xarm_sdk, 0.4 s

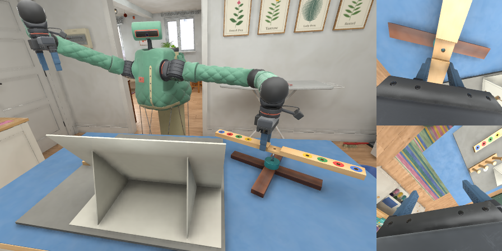R 737 3 396, 0 0 -100, 0 100 0, 110. L 511 903 102, 0 0 -100, 99 -15 0, 40. Base. Camera 1134 937 449, -78 -46 -41, -49 87 -4
right.set_servo_cartesian([737.3, 3.1, 395.9, 179.9, 0.1, 180.0])
right.set_gripper_position(850)
left.set_servo_cartesian([510.8, 902.8, 102.4, -179.9, -0.1, 81.2])
left.set_gripper_position(306)
base.move(0.0, 0.0, 0.0)

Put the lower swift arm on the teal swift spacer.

right.set_servo_cartesian([737.3, 3.0, 395.9, 179.9, 0.0, 180.0])
left.set_servo_cartesian([511.9, 902.5, 87.0, -179.9, -0.2, 80.8])
left.set_gripper_position(229)
